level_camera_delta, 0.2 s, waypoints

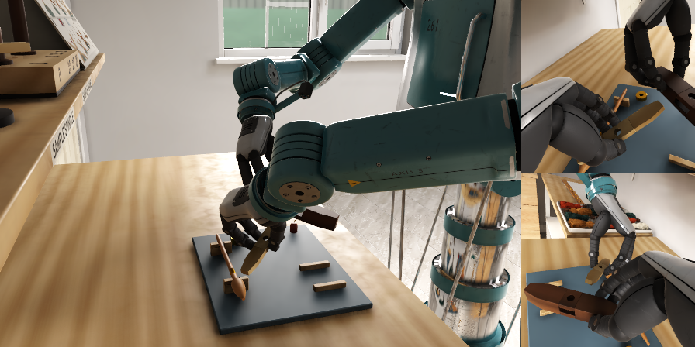R 25 276 689, 36 91 -21, -50 0 -87, 20, tips 16 28 125, 25 63 126, 6 63 125. L 6 302 581, 24 87 43, 88 -1 -48, 15, tips 15 -32 124, 24 -61 126, 6 -62 125. Base. Camera 388, 0 33 95, 100 -1 0

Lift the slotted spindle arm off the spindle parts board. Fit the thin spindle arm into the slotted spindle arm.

R501499499500499499486t503520494i498488496m500493498 L499501502501501500485t502482493i498510497m500509496
